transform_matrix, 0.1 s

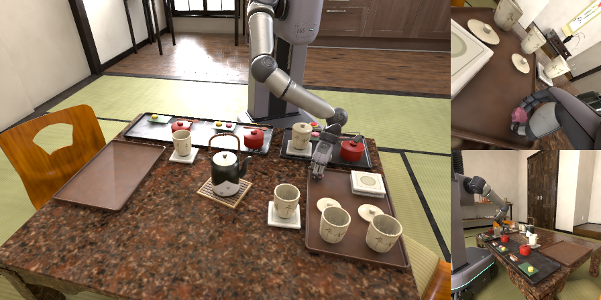R 513 -93 342, 0 0 -100, 61 -79 0, 27, tips 13 20 105, 20 59 105, 5 59 105, -9 34 55. Base. Camera 1159 -591 996, -79 20 -58, 26 97 -3
matrix: 0.791 0.612 -0.005 0.513 0.612 -0.791 0.000 -0.093 -0.004 -0.003 -1.000 0.342; gripper: 0.027; thumb: 0.013 0.020 0.105; index: 0.020 0.059 0.105; middle: 0.005 0.059 0.105; ring: -0.009 0.034 0.055
base: 0.000 0.000 0.000

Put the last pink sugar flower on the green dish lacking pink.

matrix: 0.791 0.612 -0.005 0.513 0.612 -0.791 0.000 -0.094 -0.004 -0.003 -1.000 0.348; gripper: 0.011; thumb: 0.013 0.025 0.104; index: 0.020 0.057 0.105; middle: 0.005 0.056 0.104; ring: -0.008 0.034 0.052
